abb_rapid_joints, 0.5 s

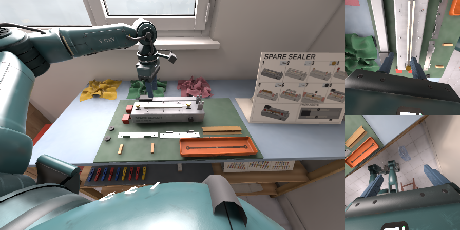R joints 143 70 -107 109 -61 115 -137, 337 -341 305, 0 1 -100, 0 -100 -1, 110. L joints 105 46 -99 92 -79 91 -39, 500 240 143, 1 -1 -100, -99 -10 0, 46. Torso joints 248. Base. Head 18 45. Camera 107 25 438, 67 22 -71, 31 -95 0
T_ROB_R: MoveAbsJ [143.0,69.9,-106.9,109.4,-60.7,114.6,-136.6], vmax, fine, tool0;
T_ROB_R: g_MoveTo 110.0;
T_ROB_L: MoveAbsJ [105.2,46.0,-99.3,91.5,-79.4,91.0,-39.3], vmax, fine, tool0;
T_ROB_L: g_MoveTo 45.7;
Set_torso [247.6];
Set_base [0.0,0.0,0.0];
Set_head [17.9,44.9];

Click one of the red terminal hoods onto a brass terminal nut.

T_ROB_L: MoveAbsJ [101.4,61.0,-102.2,93.6,-84.5,87.4,-41.2], vmax, fine, tool0;
Set_base [-0.1,0.1,0.0];
